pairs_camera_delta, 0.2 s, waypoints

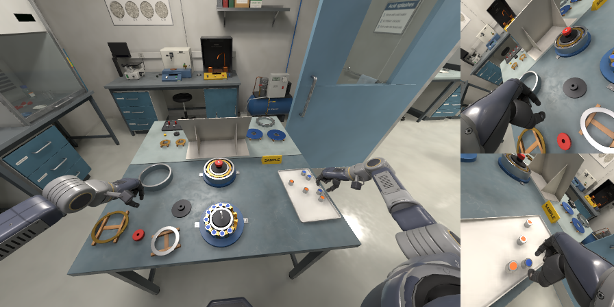R 462 164 760, -1 75 66, -67 -49 55, 19, tips 15 23 124, 15 71 126, 7 43 74, -10 40 66, -22 39 60. L -342 176 574, 0 76 65, -9 65 -75, 6, tips 15 -32 125, 16 -62 125, 6 -44 74, -10 -40 66, -22 -39 60. Base. Camera 682, 0 -76 -66

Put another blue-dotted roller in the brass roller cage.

R: position x=+0 y=+0 z=+0 rotation rx=+0.0 ry=+0.1 rz=+0.0 grip=+1 thumb thumb_x=+0 thumb_y=+1 thumb_z=+0 index index_x=+0 index_y=+0 index_z=+0 middle middle_x=+0 middle_y=+0 middle_z=+0 ring ring_x=+0 ring_y=+0 ring_z=+0 little little_x=+0 little_y=+0 little_z=+0 | L: position x=+0 y=+0 z=+0 grip=-1 thumb thumb_x=+0 thumb_y=+0 thumb_z=-1 index index_x=+0 index_y=+0 index_z=+0 middle middle_x=+0 middle_y=+0 middle_z=+0 ring ring_x=+0 ring_y=+0 ring_z=-1 little little_x=+0 little_y=+0 little_z=+0 | base forward=+0 left=+0 turn_left=+0.0
